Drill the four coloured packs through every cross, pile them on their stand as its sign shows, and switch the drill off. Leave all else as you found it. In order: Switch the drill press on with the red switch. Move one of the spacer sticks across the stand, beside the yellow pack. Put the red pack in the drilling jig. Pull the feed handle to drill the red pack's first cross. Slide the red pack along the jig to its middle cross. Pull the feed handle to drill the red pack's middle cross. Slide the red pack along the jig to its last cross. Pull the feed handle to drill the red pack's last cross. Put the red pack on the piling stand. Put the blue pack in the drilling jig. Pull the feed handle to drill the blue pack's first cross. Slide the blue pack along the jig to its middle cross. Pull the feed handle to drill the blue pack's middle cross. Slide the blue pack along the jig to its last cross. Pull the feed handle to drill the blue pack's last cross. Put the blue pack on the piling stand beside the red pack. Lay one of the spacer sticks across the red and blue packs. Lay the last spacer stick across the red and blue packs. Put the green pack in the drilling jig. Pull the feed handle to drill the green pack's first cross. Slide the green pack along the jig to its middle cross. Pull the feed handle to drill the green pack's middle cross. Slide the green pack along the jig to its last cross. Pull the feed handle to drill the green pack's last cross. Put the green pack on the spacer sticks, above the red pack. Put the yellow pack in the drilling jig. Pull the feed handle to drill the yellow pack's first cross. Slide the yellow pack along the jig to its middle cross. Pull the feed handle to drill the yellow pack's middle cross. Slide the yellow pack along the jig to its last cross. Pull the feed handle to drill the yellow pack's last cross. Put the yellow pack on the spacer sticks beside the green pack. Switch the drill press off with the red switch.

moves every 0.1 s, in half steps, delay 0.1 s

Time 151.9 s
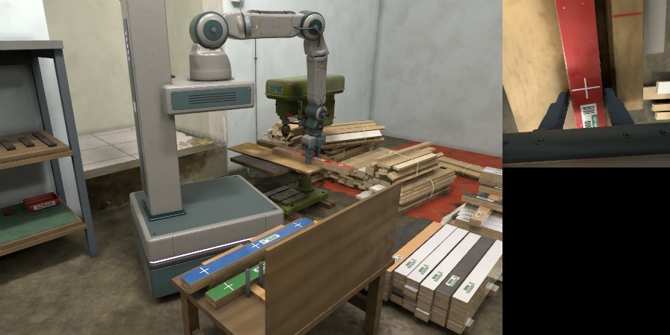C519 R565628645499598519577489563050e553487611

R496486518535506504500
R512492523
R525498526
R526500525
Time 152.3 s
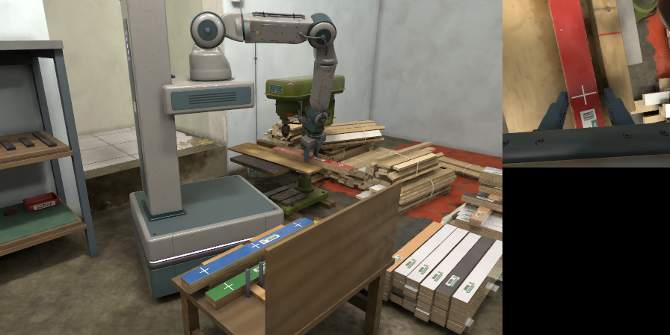C519 R565626649498591540580478556050e558493589

R519500516
hold
R507488502503502500500
R500458490507506502500
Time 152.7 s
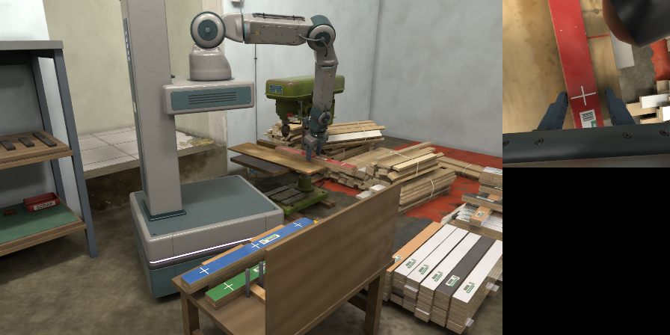C519 R567626651496592540580479556051e558494589

R497430480509514506500
R498420477511520514500
R501424482513524520500
R504424485515526524500
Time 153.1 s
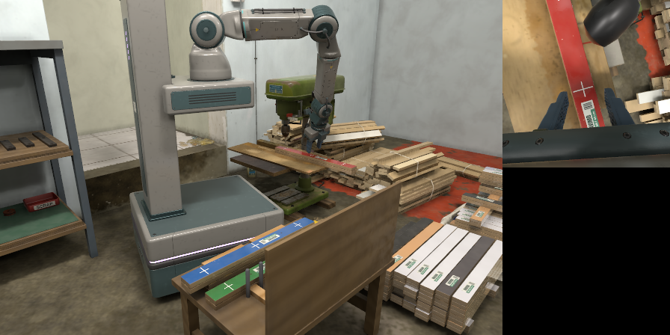C519 R567614648495589545585480548050e558486580

R502422486515526524500
R505422486517526522500
R506424488517526522500
R506428488514524522500
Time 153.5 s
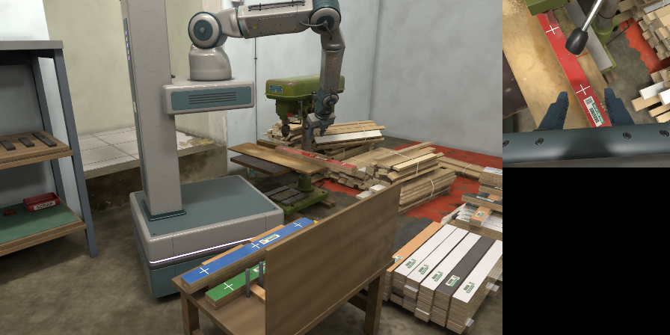C519 R568598645491583556595490530050e556480563

R503442490510518517500
R501468494507510510500
hold
hold
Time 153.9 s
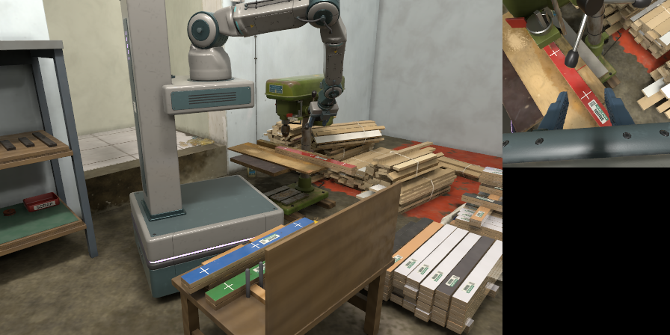C519 R569587643490577563599500516050e553476552

hold
hold
hold
hold
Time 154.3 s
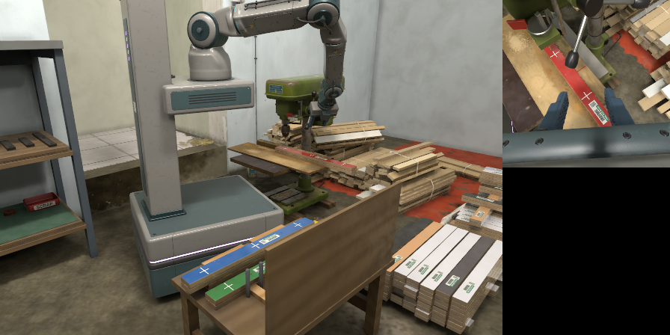C519 R569587643489577563599500516050e553477551

hold
hold
hold
hold
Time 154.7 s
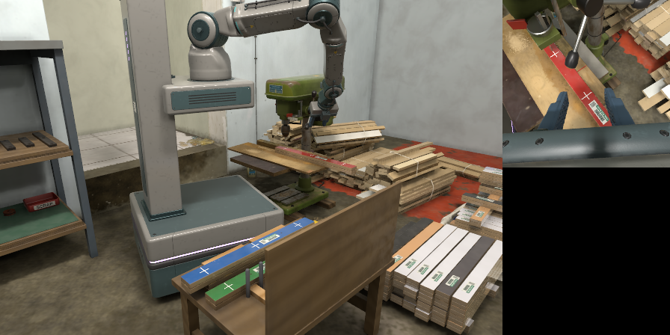C519 R569587643489577563599500516050e553477551

hold
hold
hold
hold
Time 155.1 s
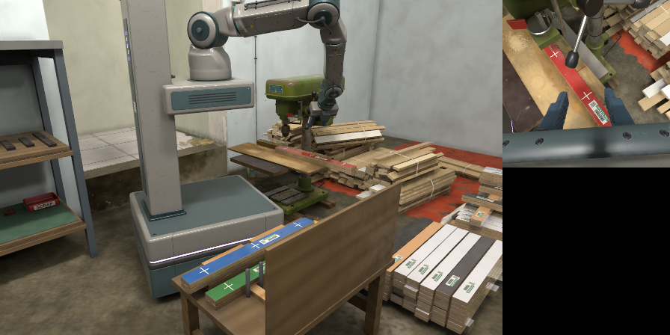C519 R569587643489577563599500516050e553477551

hold
hold
hold
hold
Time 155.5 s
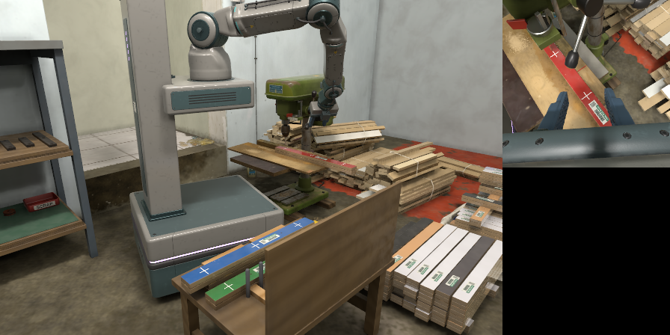C519 R569587643489577563599500516050e553477551

hold
hold
hold
hold
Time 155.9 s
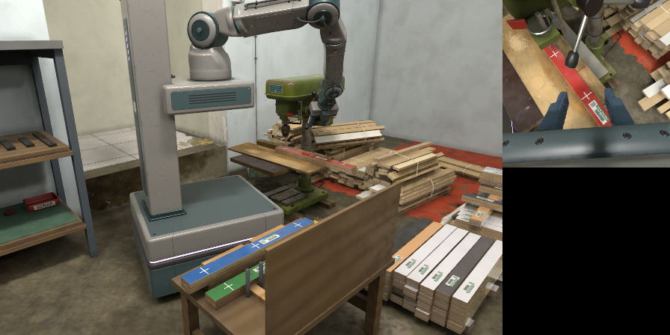C519 R569587643489577563599500516050e553477551

hold
hold
hold
hold
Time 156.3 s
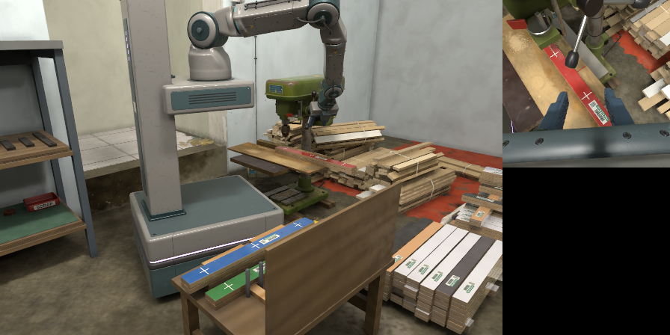C519 R569587643489577563599500516050e553477551

hold
hold
hold
hold
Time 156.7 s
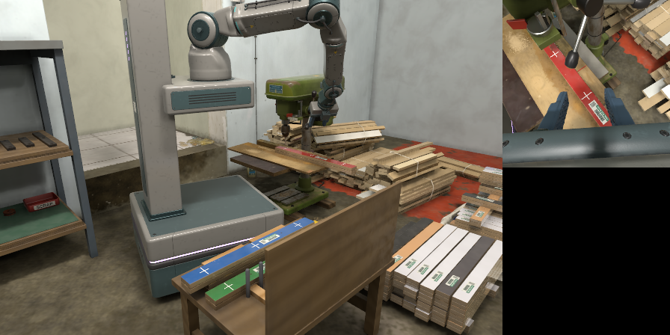C519 R569587643489577563599500516050e553477551

hold
hold
hold
hold
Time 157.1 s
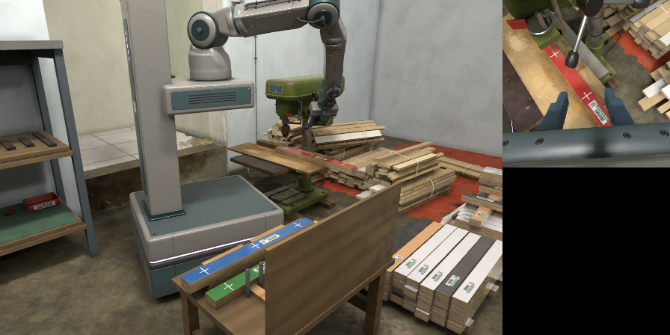C519 R569587643489577563599500516050e553477551

hold
hold
hold
hold
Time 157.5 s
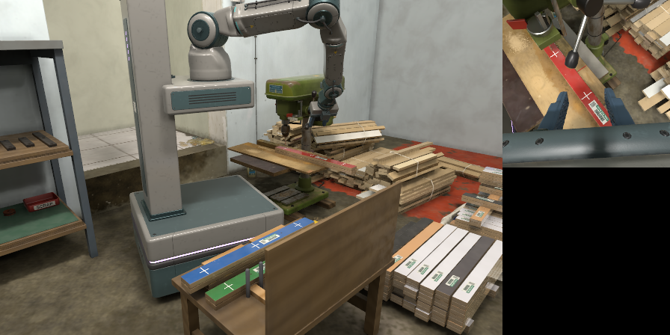C519 R569587643489577563599500516050e553477551

hold
hold
R485498516510488503460e500522490
R470498533520476507460e502554486
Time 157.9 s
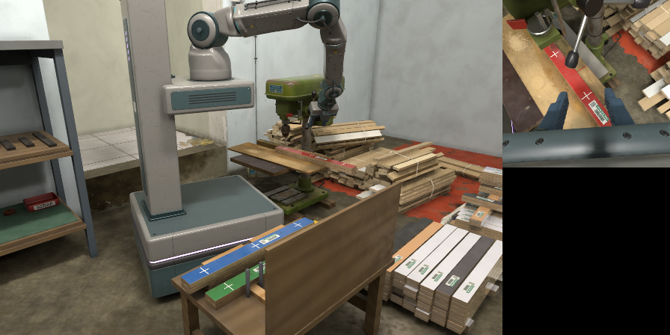C519 R569587643489577563599500516050e553477551

R462498539524470509468e500572480
R462496539526470508500e499574486
R460498540526470508500
R459504546524472509500
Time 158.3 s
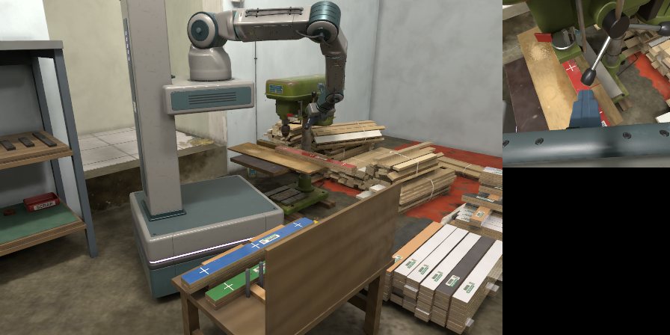C519 R561586651470563572593501537000e553493548

R464520552515480506500
R475540556508490504500
R501554552
R530560543
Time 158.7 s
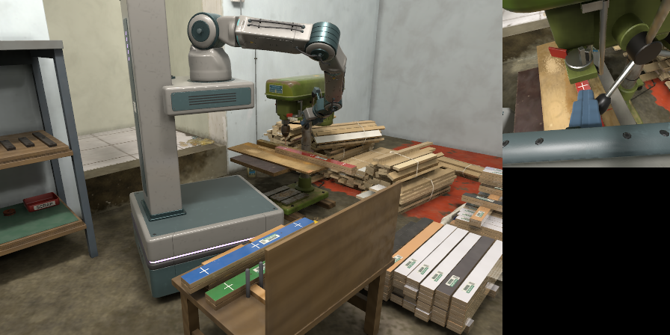C519 R555590661459555573587500548000e554503554

R553556543
R561548544
R560530540
R550516533
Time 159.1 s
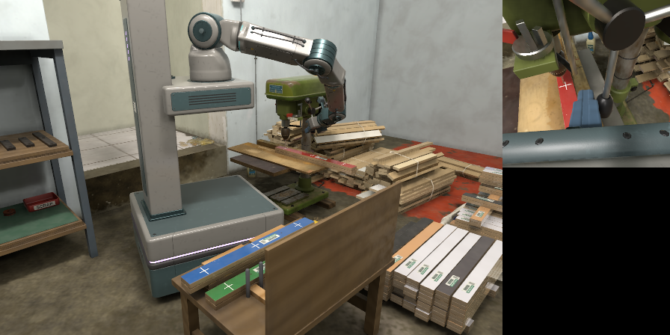C519 R563601670459554573587500549000e554515566

R545506526
R546502525499502498500
R549496528
R546490531
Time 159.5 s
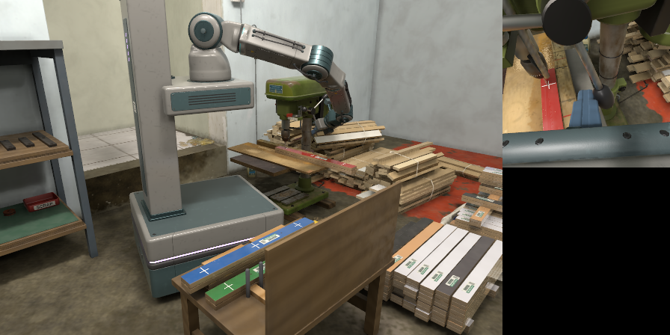C519 R572602674459554573587500549000e554518575

R544486529
R546482528
R546476528
R545472526
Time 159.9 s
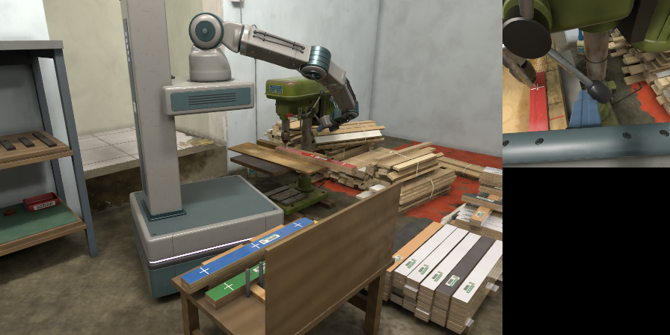C519 R578600679458554573586500550000e554519582

R542468526
R535466524
R528462521
R523464518
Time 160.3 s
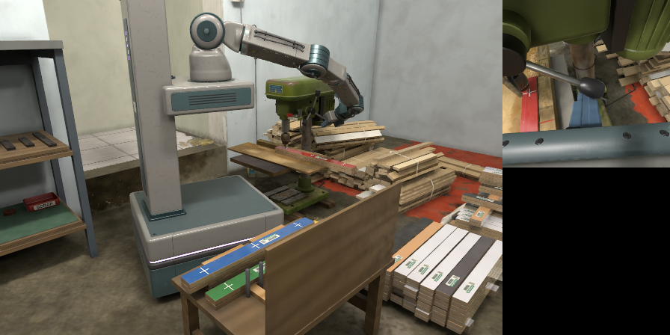C519 R584595683458554573587500550000e554517588

R521464514
R518464514
R517464512
R516464511
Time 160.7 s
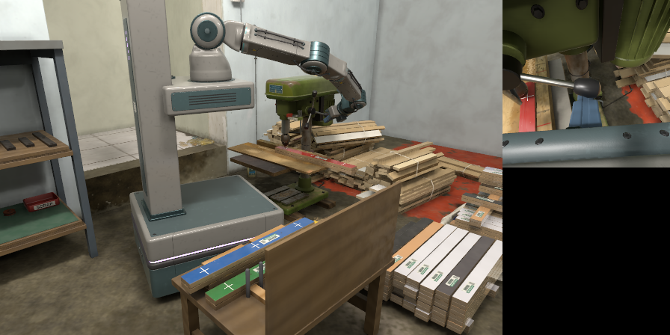C519 R586590685458555572587501549000e555515590

R509472508
hold
R501488504
hold
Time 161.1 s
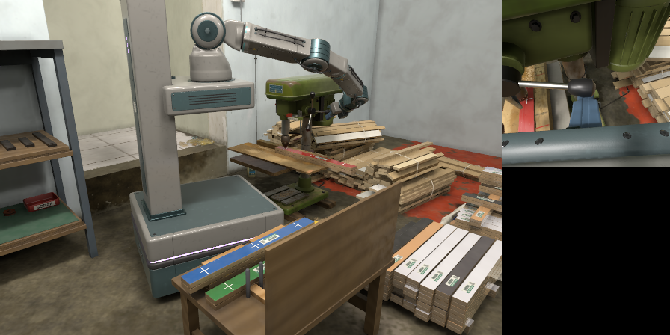C519 R588587685459555573587500549000e555513590

hold
R485524494
R468558481
R442578463
